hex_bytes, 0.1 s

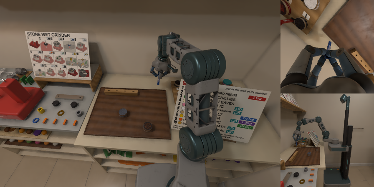R 127 543 655, 1 97 25, -100 0 5, 17, tips 0 -17 156, 7 0 156, 0 20 156, -18 0 157. Base. Head 5 48. Camera 1567, 0 74 67, 100 0 0

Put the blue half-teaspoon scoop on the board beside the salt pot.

81C6DB7E87FD80D7EEFBB800800800800800800800800800800800800800800800800800
